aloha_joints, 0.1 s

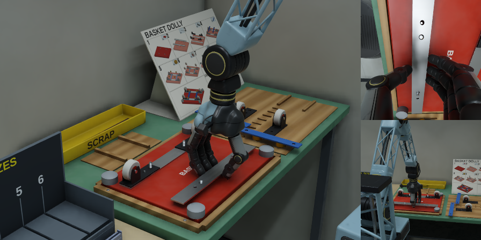R joints 3 27 3 125 -2 25 -6, 590 2 47, 5 1 -100, 99 13 5, 33, tips 0 -32 175, 30 24 178, 0 24 178, -30 24 178. Torso joints 468. Base. Camera -117 961 695, 60 -69 -40, -76 -66 1
[0.047, 0.473, 0.053, 2.190, -0.032, 0.432, -0.099, 0.22, 0.000, -0.032, 0.175, 0.030, 0.024, 0.178, 0.000, 0.024, 0.178, -0.030, 0.024, 0.178, 0.468, 0.000, 0.000, 0.000]

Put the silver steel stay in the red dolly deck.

[0.048, 0.472, 0.054, 2.192, -0.031, 0.430, -0.100, 0.22, 0.000, -0.033, 0.175, 0.030, 0.025, 0.178, 0.000, 0.025, 0.178, -0.030, 0.023, 0.178, 0.468, 0.000, 0.000, 0.000]
